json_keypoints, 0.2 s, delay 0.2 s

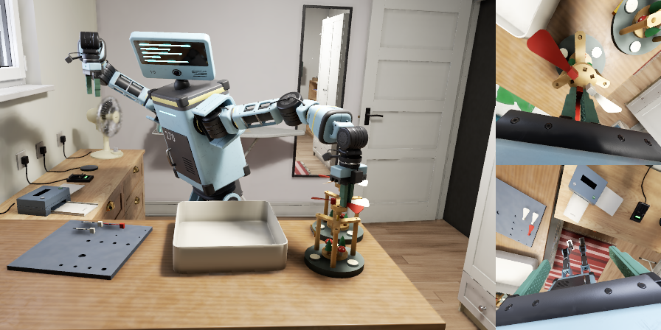R 412 -133 490, 0 0 -100, 0 -100 0, 110. L -82 844 226, 0 0 -100, -100 8 0, 10. Base. Camera 871 1632 666, -56 -78 -27, -82 58 3
{"right": {"points": [412.1, -133.0, 609.9, 411.8, -67.8, 490.0, 412.1, -197.8, 489.8]}, "left": {"points": [-81.6, 843.5, 345.5, -96.5, 844.7, 225.5, -66.8, 842.4, 225.5]}, "base": [0.0, 0.0, 0.000]}

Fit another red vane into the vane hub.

{"right": {"points": [411.9, -131.9, 610.1, 411.7, -66.8, 490.1, 411.9, -196.8, 490.0]}, "left": {"points": [-80.9, 844.7, 332.0, -91.4, 844.9, 212.0, -71.5, 843.2, 211.9]}, "base": [-0.1, 0.1, 0.000]}
